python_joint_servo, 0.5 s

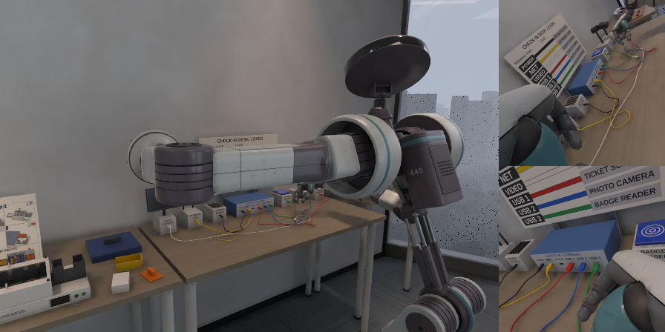R joints 47 38 -11 87 83 -71 18, 750 -276 912, -20 75 -63, 98 15 -14, 9, tips 21 37 154, 23 79 154, 9 54 93. L joints 91 93 -70 107 -57 52 130, 595 492 1087, 14 -10 -98, -60 78 -17, 9, tips 24 -38 133, 26 -80 135, 9 -54 93. Torso joints 483. Base. Camera -509 935 1425, 81 -56 -18, -57 -82 0
right.servo_j([0.828, 0.669, -0.192, 1.519, 1.457, -1.231, 0.309])
right.gripper.move(0.009)
right.move_thumb(0.021, 0.037, 0.154)
right.move_index(0.023, 0.079, 0.154)
right.move_middle(0.009, 0.054, 0.093)
left.servo_j([1.591, 1.619, -1.215, 1.862, -1.002, 0.911, 2.261])
left.gripper.move(0.009)
left.move_thumb(0.024, -0.038, 0.133)
left.move_index(0.026, -0.080, 0.135)
left.move_middle(0.009, -0.054, 0.093)
torso.move(0.483)
base.move(0.000, 0.000, 0.000)

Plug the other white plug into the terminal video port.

right.servo_j([1.083, 0.557, -0.311, 1.029, 1.697, -1.650, -0.327])
right.move_thumb(0.021, 0.037, 0.153)
right.move_index(0.023, 0.080, 0.155)
right.move_middle(0.008, 0.054, 0.093)
left.servo_j([1.591, 1.621, -1.215, 1.864, -1.000, 0.910, 2.260])
left.move_thumb(0.024, -0.037, 0.133)
